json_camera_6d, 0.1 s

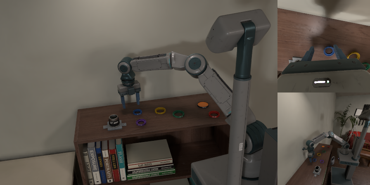R -41 61 1636, 10 87 48, 93 -25 27, 68. Base. Camera 870, -8 -88 -47
{"arm": {"position": [-0.041, 0.061, 1.636], "rotation": [-0.351, -0.420, 0.837, 0.931, -0.248, 0.267], "gripper": 0.068}, "base": [0.000, 0.000, 0.000]}

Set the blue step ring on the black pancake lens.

{"arm": {"position": [-0.030, 0.069, 1.630], "rotation": [-0.399, -0.399, 0.825, 0.912, -0.269, 0.310], "gripper": 0.068}, "base": [0.000, 0.000, 0.000]}
